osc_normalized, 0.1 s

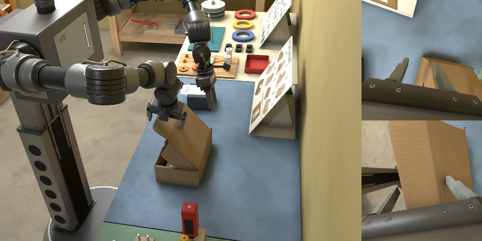R 466 -28 208, -22 32 -92, 97 10 -20, 110. L 586 182 169, 27 -22 -94, 9 -96 25, 60. Base. Camera 939 -1105 1103, -29 74 -61, 95 32 -6

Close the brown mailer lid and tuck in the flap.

[-0.031, -0.004, -0.036, 0.000, 0.000, 0.000, -1.00, 0.061, -0.129, -0.052, -0.064, 0.072, -0.020, -0.09, 0.000, 0.000, 0.000]
